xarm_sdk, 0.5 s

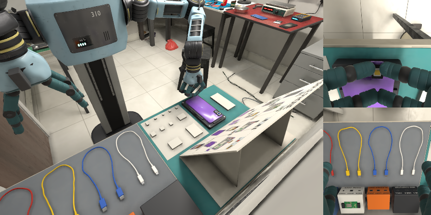R 463 -198 1046, 0 0 -100, 0 100 0, 112, tips 19 -66 131, 19 66 131, -19 66 131, -19 -66 131. L 407 308 788, 15 -1 -99, 1 100 -1, 4, tips 19 10 109, 19 -10 110, -19 -5 108, -19 6 108. Base. Camera 809 -123 1297, -59 37 -71, 56 83 -3
right.set_servo_cartesian([463.2, -197.8, 1046.5, -180.0, -0.1, 180.0])
right.set_gripper_position(850)
right.move_thumb(18.6, -65.8, 131.2)
right.move_index(18.6, 65.7, 131.2)
right.move_middle(-18.6, 65.7, 131.2)
right.move_ring(-18.6, -65.7, 131.2)
left.set_servo_cartesian([407.4, 308.0, 788.5, -179.5, 8.6, 179.6])
left.set_gripper_position(29)
left.move_thumb(18.6, 10.1, 108.9)
left.move_index(18.6, -9.9, 109.5)
left.move_middle(-18.6, -5.2, 107.7)
left.move_ring(-18.6, 6.3, 107.6)
base.move(0.0, 0.0, 0.0)

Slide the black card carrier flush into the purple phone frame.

right.set_servo_cartesian([463.2, -197.9, 1046.4, -180.0, -0.1, 180.0])
left.set_servo_cartesian([406.8, 316.4, 775.8, -179.7, 8.6, 179.6])
left.set_gripper_position(0)
left.move_thumb(18.6, 5.9, 106.3)
left.move_index(18.6, -1.8, 103.2)
left.move_middle(-18.6, -0.4, 103.8)
left.move_ring(-18.6, 2.1, 104.6)
